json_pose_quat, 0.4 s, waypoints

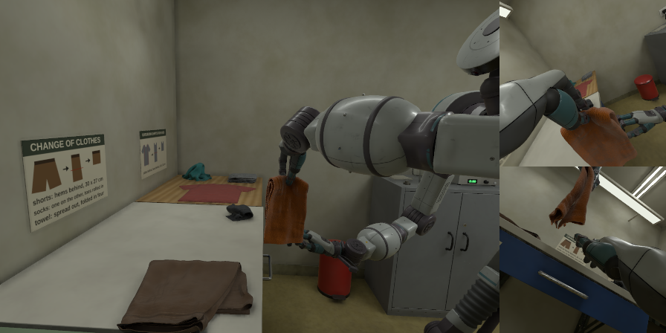R 669 -122 794, 89 6 -46, 46 3 89, 0, tips 84 118 98, 33 101 129, 7 105 137. L 698 18 1122, 7 -42 -91, -15 89 -42, 2, tips 21 -42 154, 31 -64 155, 6 -64 155. Base. Camera 769 880 1291, 6 -98 -16, -100 -6 2
{"right": {"position": [0.669, -0.122, 0.794], "rotation": [0.355, 0.582, 0.624, 0.382], "gripper": 0.000, "thumb": [0.084, 0.118, 0.098], "index": [0.033, 0.101, 0.129], "middle": [0.007, 0.105, 0.137]}, "left": {"position": [0.698, 0.018, 1.122], "rotation": [0.019, -0.081, 0.973, -0.215], "gripper": 0.002, "thumb": [0.021, -0.042, 0.154], "index": [0.031, -0.064, 0.155], "middle": [0.006, -0.064, 0.155]}, "base": [0.000, 0.000, 0.000]}

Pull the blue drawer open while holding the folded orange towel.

{"right": {"position": [0.682, -0.101, 0.747], "rotation": [0.403, 0.580, 0.579, 0.407]}, "left": {"position": [0.698, 0.018, 1.121], "rotation": [0.019, -0.081, 0.973, -0.216], "gripper": 0.000, "thumb": [0.026, -0.082, 0.137], "index": [0.028, -0.037, 0.143], "middle": [0.007, -0.052, 0.148]}}
